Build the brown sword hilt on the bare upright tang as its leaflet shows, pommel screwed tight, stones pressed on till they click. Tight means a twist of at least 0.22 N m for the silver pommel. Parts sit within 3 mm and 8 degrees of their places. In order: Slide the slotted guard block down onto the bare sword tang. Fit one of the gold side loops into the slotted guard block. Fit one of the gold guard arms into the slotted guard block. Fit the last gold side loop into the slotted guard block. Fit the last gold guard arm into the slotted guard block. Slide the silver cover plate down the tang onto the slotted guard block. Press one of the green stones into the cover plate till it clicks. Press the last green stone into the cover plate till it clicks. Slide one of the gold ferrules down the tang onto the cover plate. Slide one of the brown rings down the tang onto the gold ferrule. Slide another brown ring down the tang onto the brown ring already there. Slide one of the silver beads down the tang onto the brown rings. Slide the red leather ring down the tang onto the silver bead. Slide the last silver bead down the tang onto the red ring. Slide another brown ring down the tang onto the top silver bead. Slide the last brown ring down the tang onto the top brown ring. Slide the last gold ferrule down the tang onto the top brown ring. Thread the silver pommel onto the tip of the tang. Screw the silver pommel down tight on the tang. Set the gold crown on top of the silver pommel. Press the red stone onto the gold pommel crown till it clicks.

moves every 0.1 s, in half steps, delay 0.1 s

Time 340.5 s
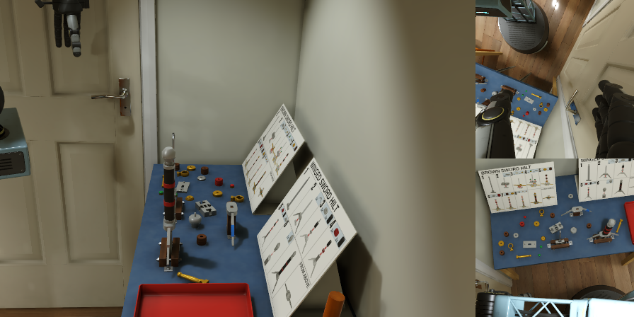C522 R363571677500600500456500590152t500408676i530590678m500590678r470590678e347459570

hold
R510500491
R523500479
R544500459
R567500440
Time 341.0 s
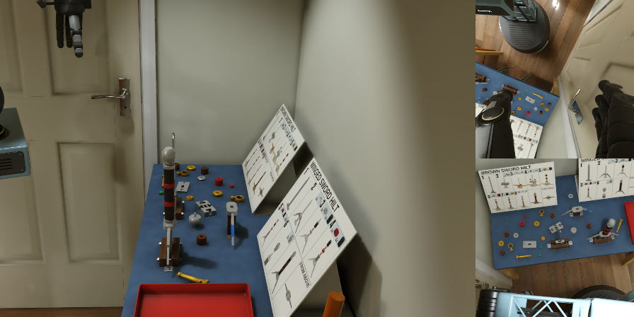C522 R367572674500600500456500590152t500408676i530590678m500590678r470590678e346459569

R588498423
R601498410
R606500404
R608500403
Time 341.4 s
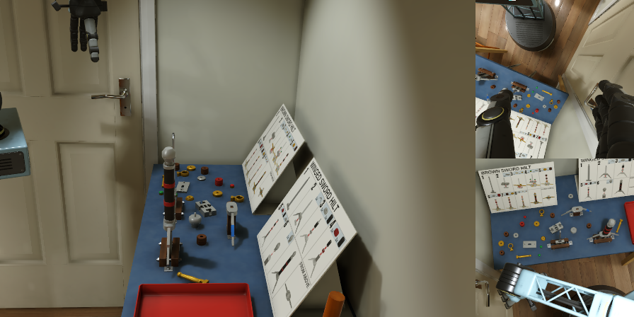C522 R385571657500600501456499590152t500408676i530590678m500590678r470590678e339457561

R610500403
R610500403
R610500401
R610500401
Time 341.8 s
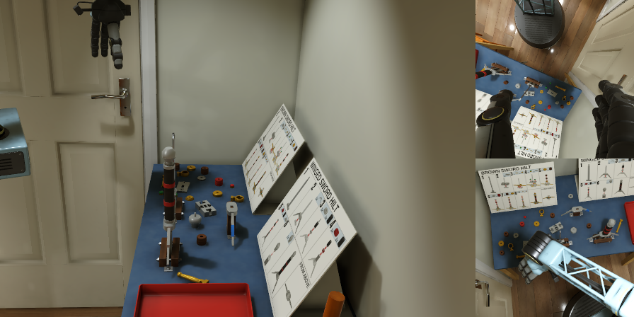C522 R408572637500600501456499590152t500408676i530590678m500590678r470590678e336457557

R608500403
R609500405
R599500414
R584500427
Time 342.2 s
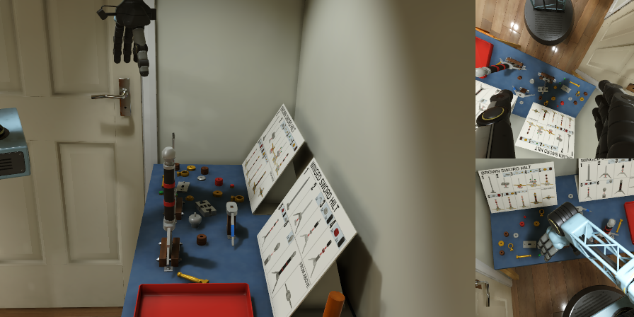C522 R430571616500600501456499590152t500408676i530590678m500590678r470590678e340457556

R563498446500500498500
R542500463
R523500481
R510500493
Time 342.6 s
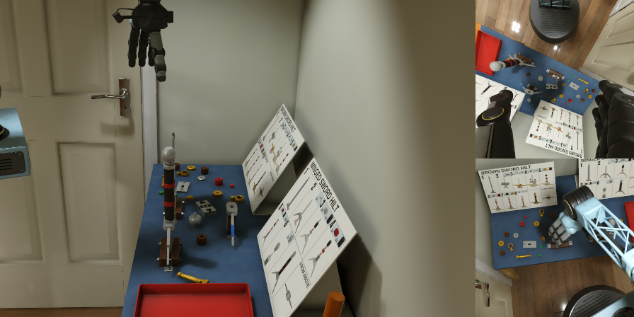C522 R441572605500600501455499590152t500408676i530590678m500590678r470590678e345458557

hold
hold
Ri500501500r500501500
Ri500507497r500507497
Ri500517491r500517491
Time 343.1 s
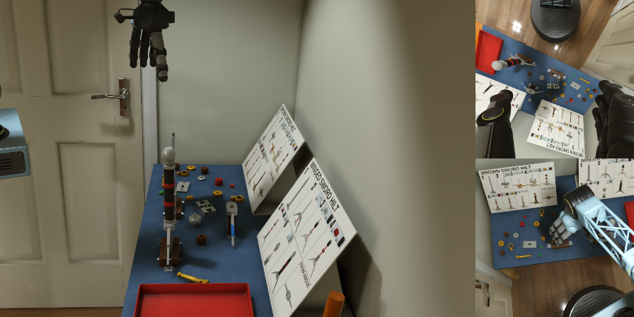C522 R442571605500600501456500590152t500408676i530591678m500590678r470591678e346458557

Ri500524487r500524487
Ri500522487r500522487
Ri500518487r500518487
Ri500509493r500509493
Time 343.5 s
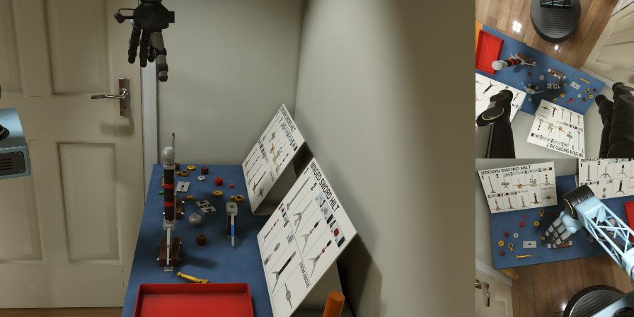C522 R442571605500600501456500590152t500407676i530614666m500590678r470614666e346458557

Ri500508493r500508493
Ri500508493r500508493
Ri500505496r500505496
R500510500e500510500
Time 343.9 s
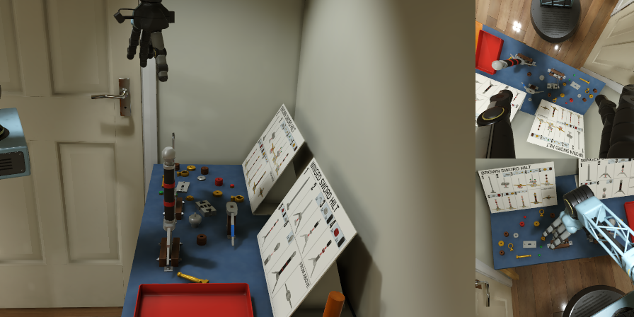C522 R442571605500600501456500590152t500407676i530623658m500590678r470623658e346458557

R500524500e500524500
R500540500e502538500
R500550500e504542502
R500552498e504542502
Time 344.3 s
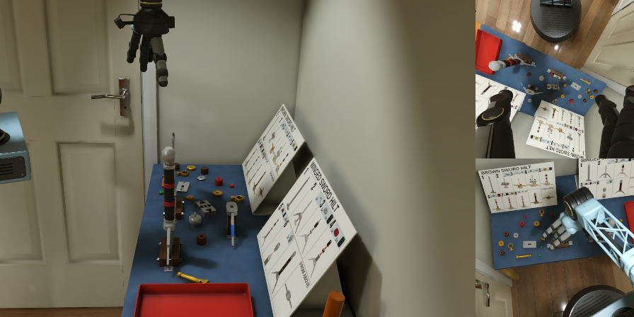C522 R442576605500600501456500590152t500407676i530625657m500590678r470625657e346462557

R500544500e500542500
R498540500e500544500
R498542500e500544500
R500544500e500542500
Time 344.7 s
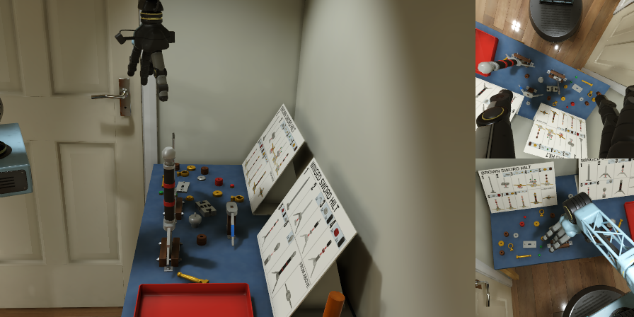C522 R442586605500600500456500590152t500407676i530625657m500590678r470625657e346471557

R500542500e500542500
R500536500e498542500
R500524498e494540498
hold
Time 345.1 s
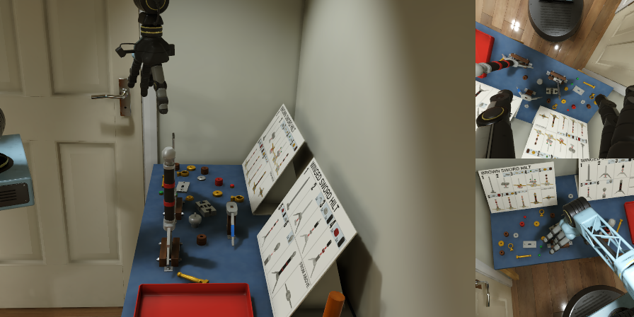C522 R442595605500600500456500590152t500407676i530625657m500590678r470625657e346480557

hold
hold
hold
hold
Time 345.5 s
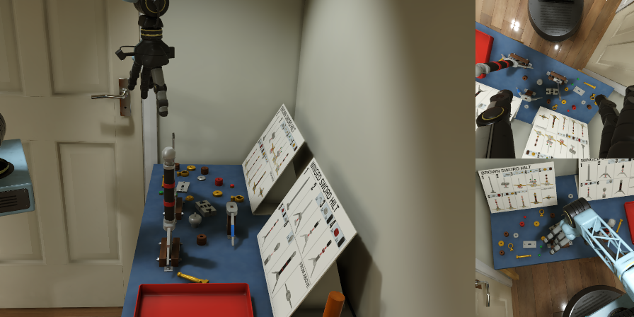C522 R442596605500600501456500590152t500407676i530625657m500590678r470625657e345482557

R508512506t500502500m500498500
R521526513498500502500t500506500m500494500
R539548522498500504500t500509500m500491500
R552566525498500506500t500510500m500490500
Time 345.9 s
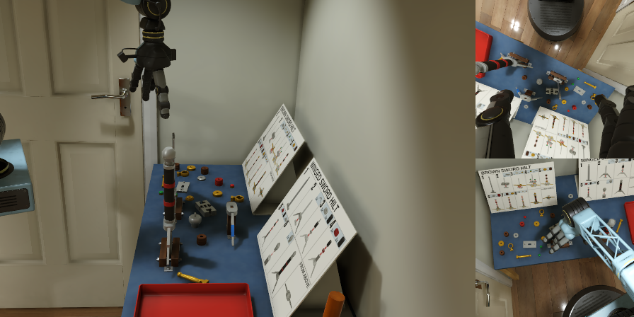C522 R444598606500600500456500590152t500410676i530625657m500588678r470625657e349483558

R562584526496500506500t500510499m500490499
R568596526496500504500t500509499m500490499
R570606526496500504500t500507500m500489500e624542533
R569610522498502506500t500506500m500489500e624550533
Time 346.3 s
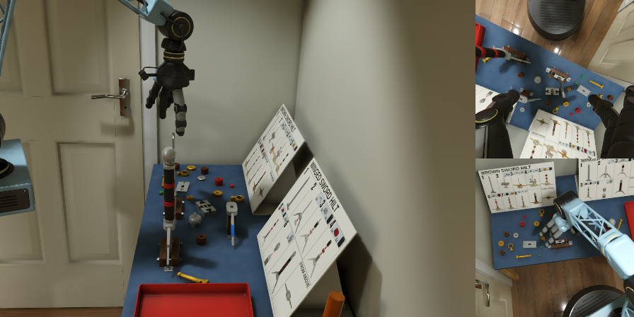C522 R456615611495600497455500590129t500422676i530625657m500574678r470625657e371488565

R567614518498502506500t500506500m500489500e618556535
R561618518498500504500t500507500m500488500
R553620519498498504500t500508500m500495500
R549622519498500504500t500508499m500495500
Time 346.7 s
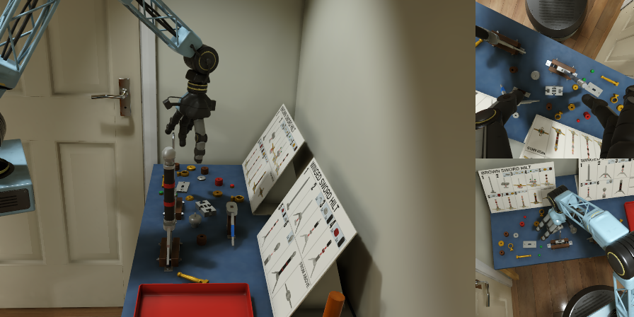C522 R469639616490599495456500590109t500429676i530625657m500561678r470625657e397499572

R543622517498500502500t500509500
R533620518498500502500t500506500m500499500
R521604515498500502500t500503501i500498502m500489500r500498502
R513586511t500498500i500500499m500499500r500500499
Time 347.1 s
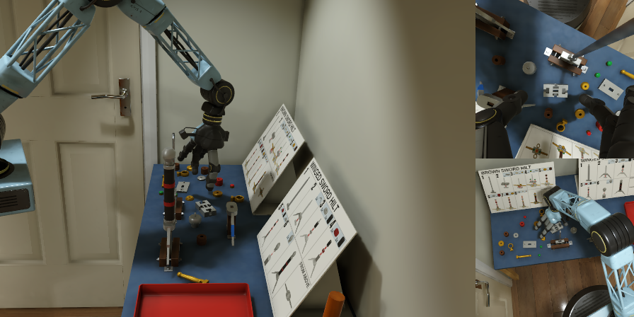C522 R478664619485599493456500590097t500437676i530625657m500557678r470625657e416515580

R504560508t500501500
R502538504500500498500m500502500
R500518502t500505499i500504496m500503500r500504496
R500506500i500505496r500505496
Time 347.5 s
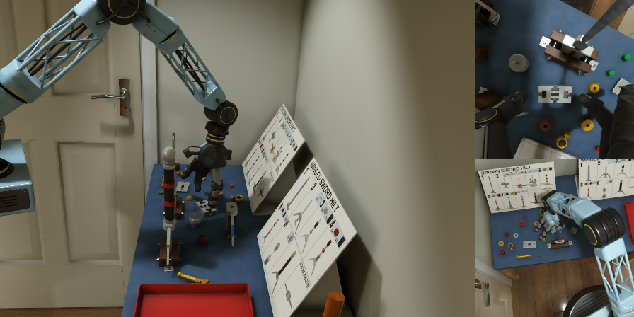C522 R480678621485598492456500590094t500437676i530621661m500555678r470620661e424524584

Rt500503500
hold
R500500500i500501499r500501499
R500508502
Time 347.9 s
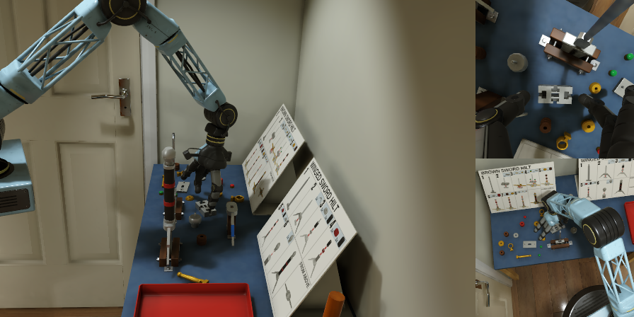C522 R480679621485599492456500590092t500441676i530625657m500556678r470625657e424524584

R502520502502498502500
R502528502
R502530500
R500526502
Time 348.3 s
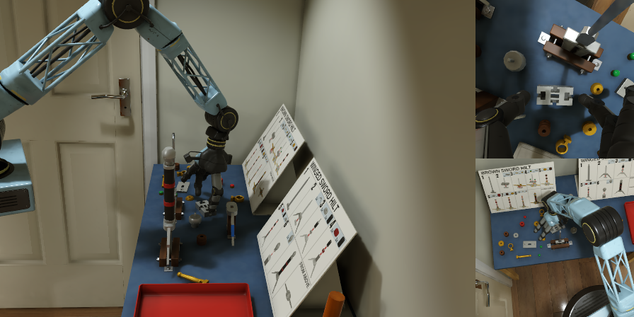C522 R480683621484598493455499589092t500441676i530625657m500556678r470624657e427527585

R500522502
R500516500
R500510500
R500506500
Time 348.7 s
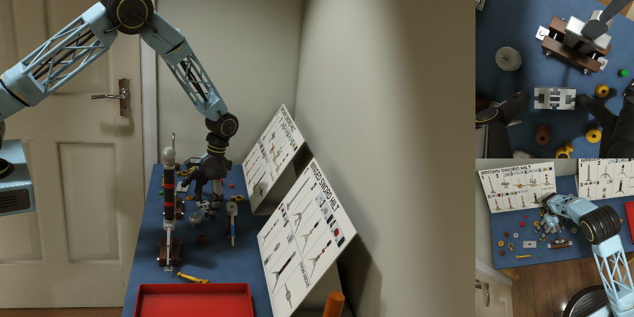C522 R480687622484598493455499589092t500441676i530625657m500556678r470624657e429530586

hold
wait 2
Rt500502500m500497500
Rt500504500m500495500
hold
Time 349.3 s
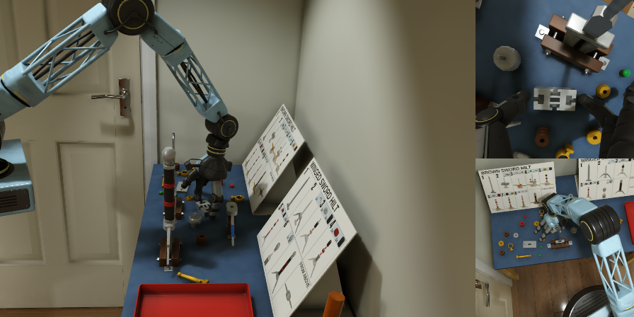C522 R480688622484599493455499589092t500441676i530625657m500556678r470624657e429530586

Rm500495500
Rt500504500m500495500
Rt500504500m500495500
Rt500504500m500495500
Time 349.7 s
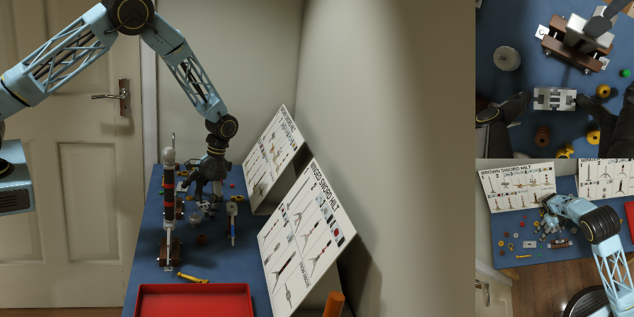C522 R480688622484599493455499589082t500445676i530625657m500551678r470624657e429530586

Rt500505500m500495500
Rt500501500m500498500
Rt500504500i500498502m500493500r500498502
Rt500507499i500494505m500488498r500494505
Rt500509499i500493506m500486498r500493506
Ri500492506r500492506
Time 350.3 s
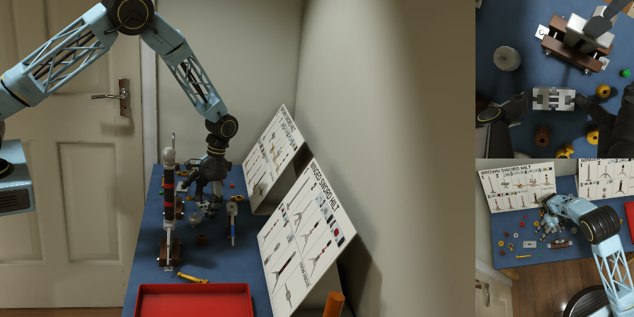C522 R480688622484599493455499589076t500448676i530623659m500547678r470623659e429530586

Rt500511499i500492506m500486498r500492506
R498496500t500510499i500492506r500492506
R498490500i500492505r500492505
R500482500i500492505r500492505
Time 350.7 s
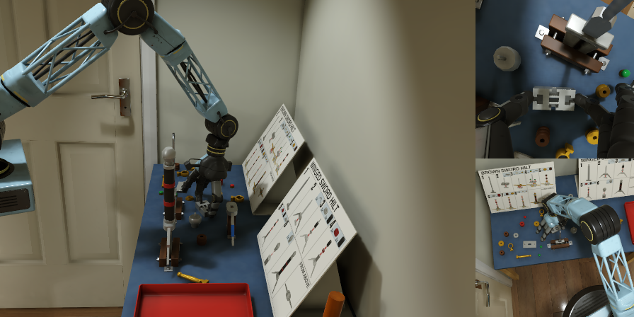C522 R480688622484599493455499589074t500449676i530612667m500546678r470612667e429530586

R502474502i500492505r500492505
R505472510i500492505r500492505
R512480525i500492504r500492504
R516496539
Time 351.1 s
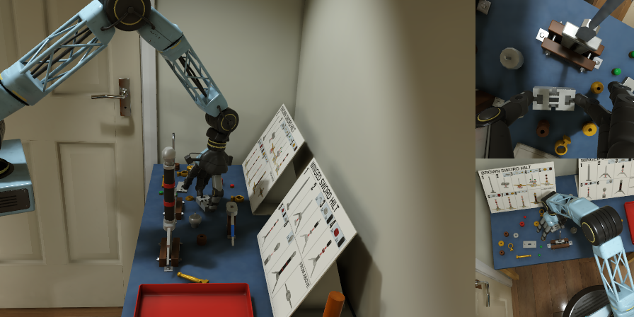C522 R481683623485599493455499589074t500449676i530603673m500546678r470603673e427528585

R519512545
R516520537500502500500i500496502r500496502
R509522521
R504522506
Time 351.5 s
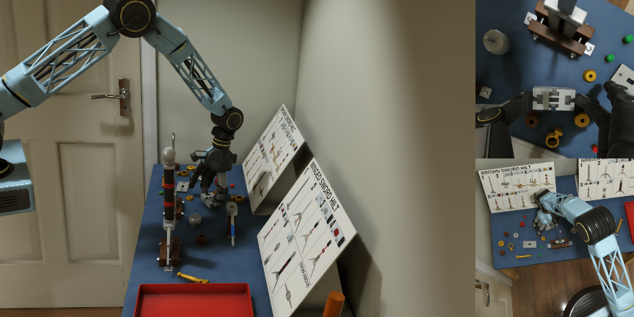C522 R485685631484598493456499590074t500449676i530597675m500546678r470597675e429532589

R500518500
R500512500
hold
R500502500
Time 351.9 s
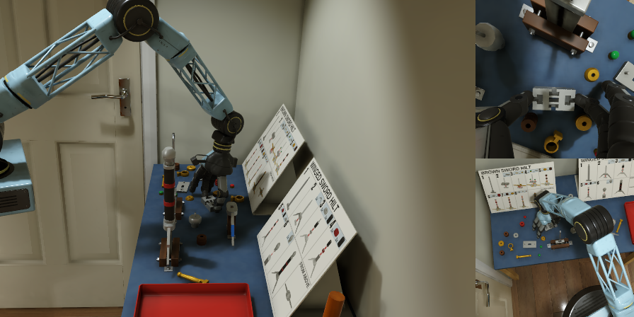C522 R485688631484598493456499590074t500449676i530595676m500546678r470595676e431535591

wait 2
Rt500505500m500492500
Rt500501500m500499500
Rt500499500m500501500
hold
Rt500499500m500501500
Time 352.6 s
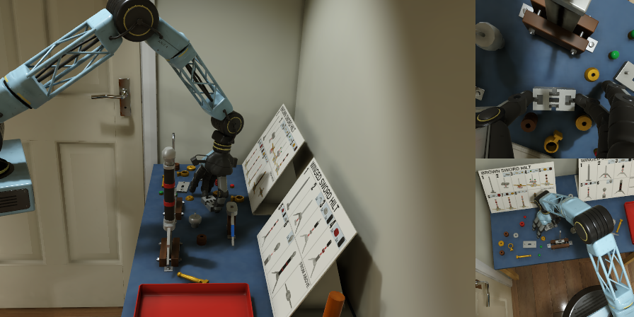C522 R485688631484599493456499590077t500448676i530595676m500548678r470595676e431535590

Rt500498500
Rt500486501i500529481m500497500r500529481
Rt500489501i500525484m500491500r500525484
Rt500494501i500514492m500494500r500514492
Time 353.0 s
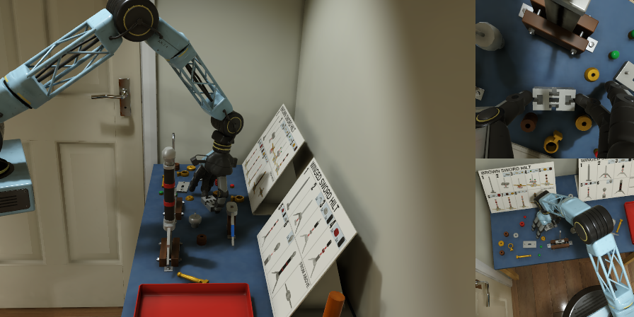C522 R485688632484599493456499590080t500446676i530599674m500549678r470599674e431535591

Rt500501500i500493505m500495499r500493505
Rt500503499i500507494m500513500r500507494
Rt500504499m500514500
hold
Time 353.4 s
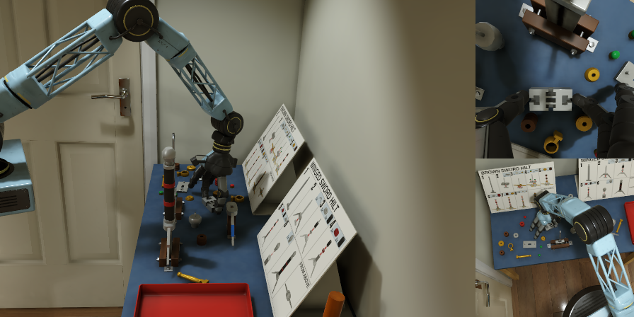C522 R485689631484599493456499590084t500440676i530616664m500547678r470616664e431535591

Rt500501500
hold
hold
R500486500
R500474500
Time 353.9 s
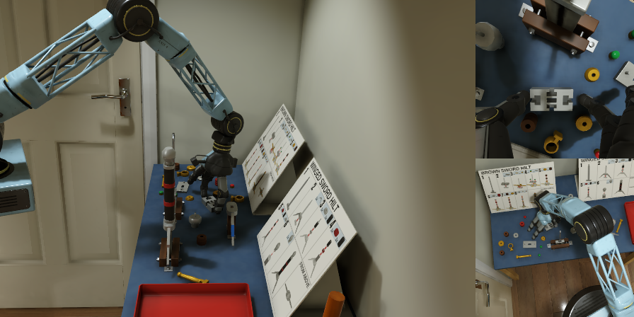C522 R485688631484599493456499590091t500441676i530624657m500556678r470624657e431535591

R500468500500502498500
R498472498502506498500
R500476500504516494500
R500482498505532488500
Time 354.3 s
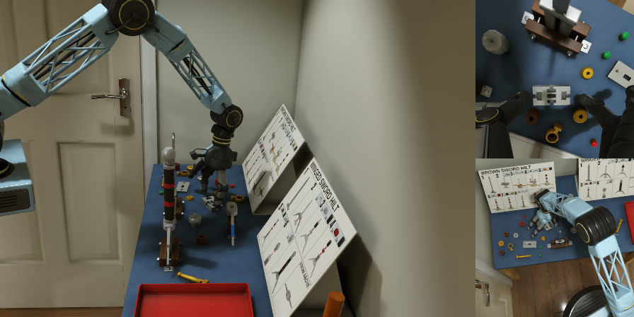C522 R485682631486599495459499591091t500441676i530624657m500556678r470624657e428531589

R498488502507550478500
R496490500508562471500e440452530
R496490500506562470500e435458546
R498494500500558472500
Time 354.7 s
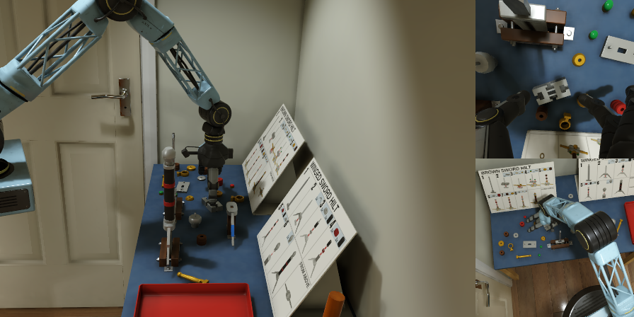C522 R485680632501600502495498600091t500441676i530624657m500556678r470624657e420523591

R498498500498554474500e442482564
R496498502497550476500e444490567
R496498500493548476500e444498573
R496498502491548477500e443506580
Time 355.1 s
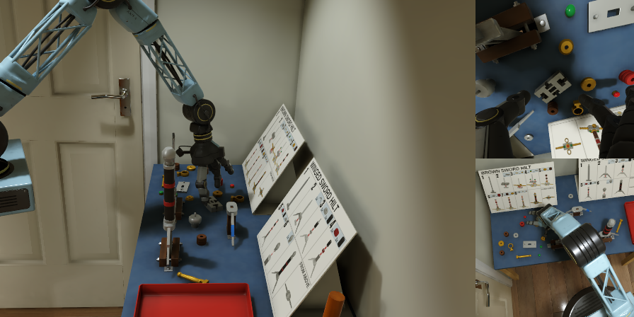C522 R485679632519598497533496594091t500441676i530624657m500556678r470624657e408519603

R496500502489550479500e441516586
R498500500487550479500e443526588
R498500500485548481500e451532583
R498500502483548481500e457540581
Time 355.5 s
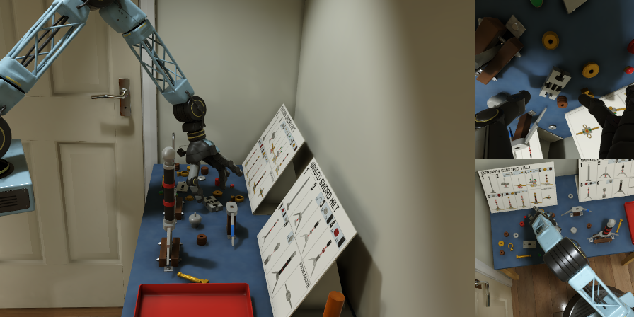C522 R484679632529594481564495577091t500442676i530624657m500556678r470624657e398521619

R498500500481550483500
R500500502481546485500
R500500502485534489500
R500500500490520493500
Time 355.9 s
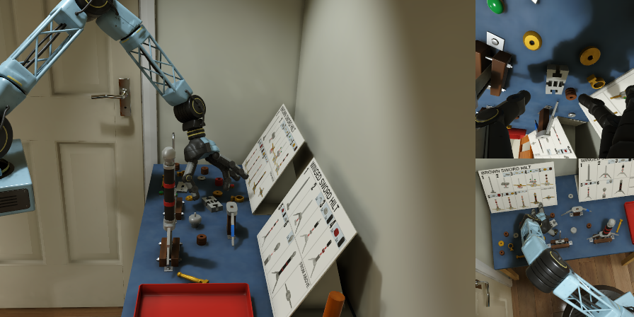C522 R484678631529587461585494552091t500442676i530624657m500556678r470624657e390530634

hold
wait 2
Rt500503500m500497500
Rt500506500m500493500
Rt500510499m500490500
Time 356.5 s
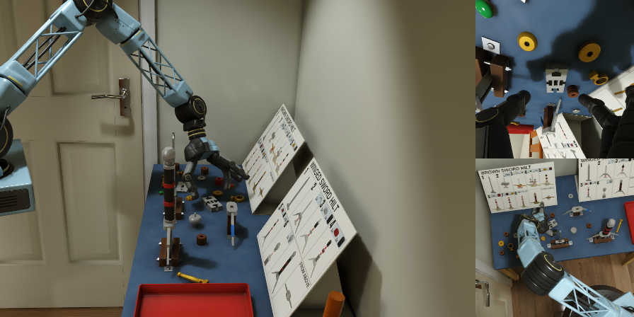C522 R484678631529585457588494547091t500442676i530624657m500556678r470624657e388533639

Rt500511499m500488500
Rt500511500m500488500
Rt500511500m500490500
Rt500503500i500499501m500496500r500499501
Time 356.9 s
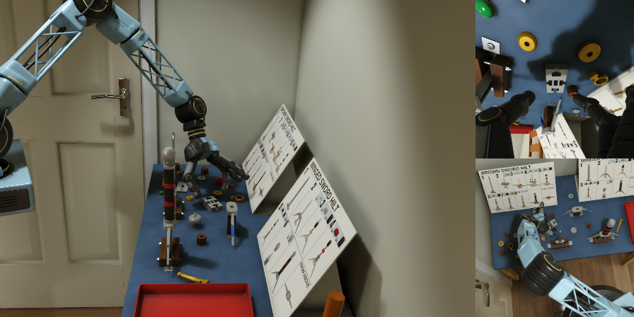C522 R484678631529585457588494547068t500452676i530624657m500544678r470624657e388534639

Ri500501500r500501500
Rt500501500m500498500
hold
Rt500505500i500497503m500493499r500497503
Rt500502500i500499500m500499500r500499500
Rm500498500
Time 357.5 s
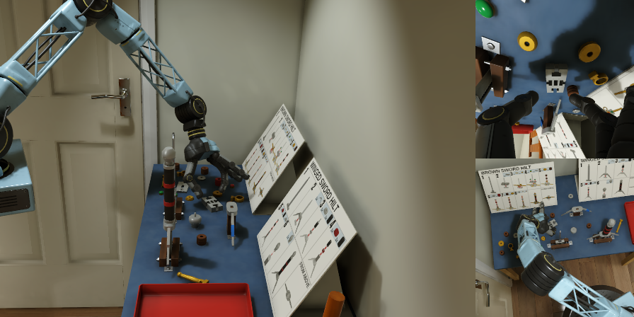C522 R484678631529585457588494547057t500457676i530625656m500538678r470625656e388534639

Rt500501500m500502501
R500506500i500505496r500505496
R504520502498500502500i500505496r500505496
R504532504m500501500
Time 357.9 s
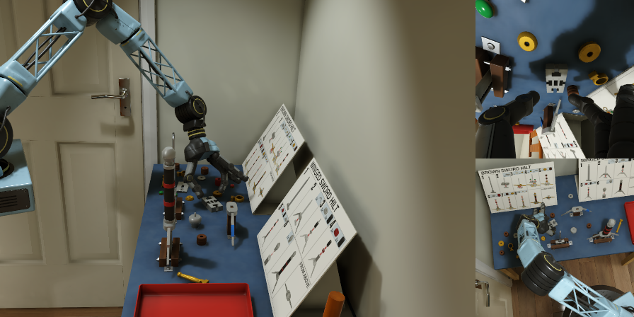C522 R484679631529585457588494547054t500459676i530620661m500537678r470620661e388534639

R504534504498498502500
R502530502
R502524500
R500520500
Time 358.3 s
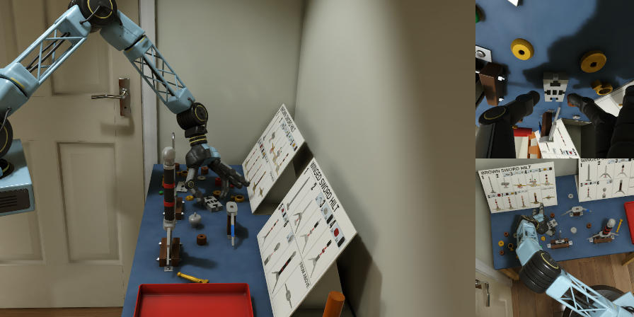C522 R485685632528585456588496548054t500460676i530625657m500537678r470625657e391539641

R500514500
R500508500
hold
Rt500501500
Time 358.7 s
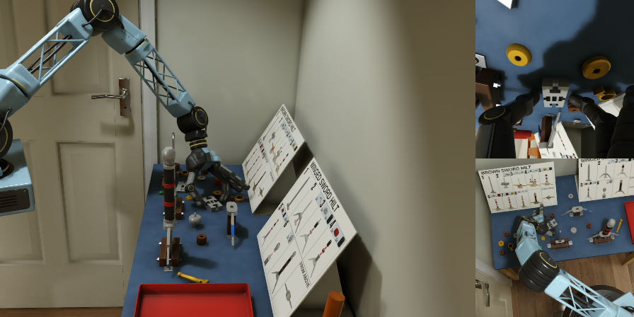C522 R485688632528585456588496548055t500460676i530625657m500538678r470625657e392541642

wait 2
Rt500503500m500496500
Rt500505500m500495500
Rm500495500
Rm500494500
Rt500505500m500495500
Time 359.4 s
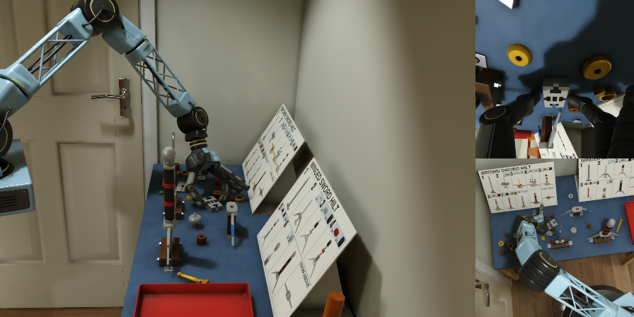C522 R485688632528585456588497548049t500461676i530625657m500533678r470625657e392541642

Rm500494500
Rt500505500m500494500
Rt500505500m500494500
Rt500505500m500494500
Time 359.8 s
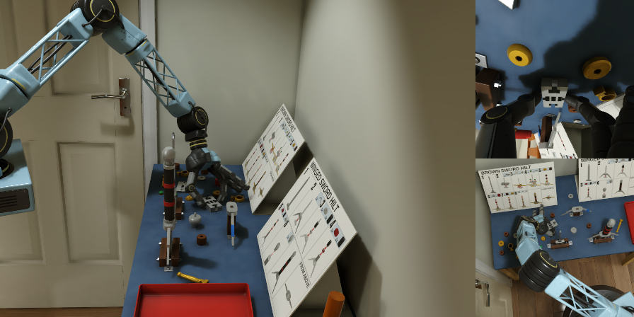C522 R485688632528585456588497548041t500463676i530625657m500528678r470625657e392541642

Rt500501500m500499500
Rt500504499i500499501m500494498r500499501
Rt500507498i500496504m500490496r500496504
Rt500510498i500492506m500486495r500492506
Ri500492507m500488496r500492507
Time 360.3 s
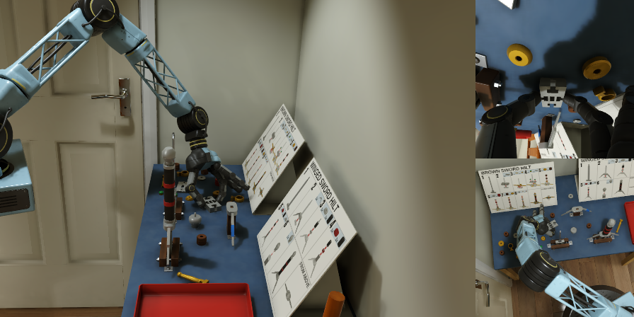C522 R485688632528585456588497548037t500464676i530624658m500524678r470624658e392541642

Ri500492506r500492506
Ri500492506r500492506
R502502500i500491506r500491506
R502496500
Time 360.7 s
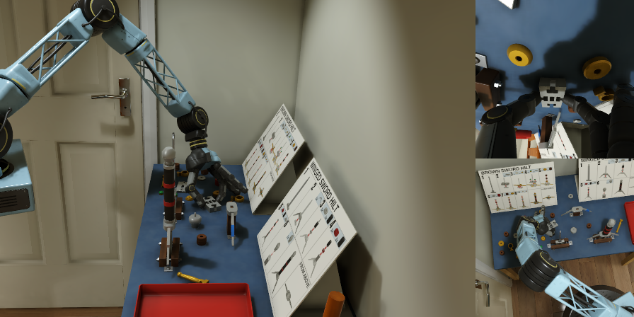C522 R485688632528585456588497548036t500464676i530612667m500523678r470612667e392541642

R502486500
R500474498
R498458498t500506499i500504497m500492498r500505497
R494438498500502500500t500504499i500506496m500495499r500506496
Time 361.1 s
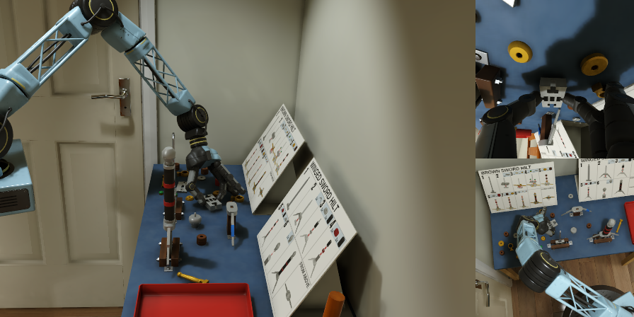C522 R485686632528585456588496548036t500465676i530603673m500524678r470603673e391539641

R490412497500506500500i500508495r500508495
R486388495500508502500i500509494m500494498r500507495
R484374495498510502500i500509494
R482368495498512500500t500506499i500505497m500492498
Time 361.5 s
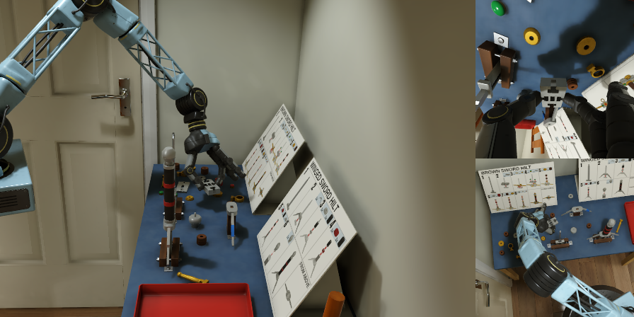C522 R483668631527585456589496545037t500465676i530607671m500524678r470608670e386528635

R478368495498516500500i500502498m500491497r500502499
R474368494498518502500t500507498i500499500m500489496r500501499
R469372492498520502500t500508498i500497502m500488496
R461378488496524502500t500509498i500493504m500487496
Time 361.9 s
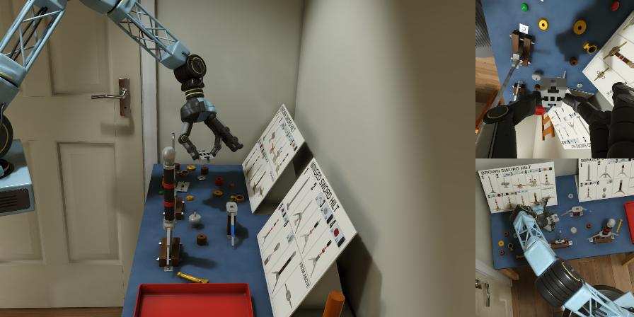C522 R478641630522585453593495536036t500465676i530609669m500524678r470609670e377513624

R451392483496526502500i500493504r500496502
R441416477498526502500i500495503r500494503e467460454
R434446470498522502500i500496502r500494504e477460447
R434472464498520502500i500496502r500494503e477466453
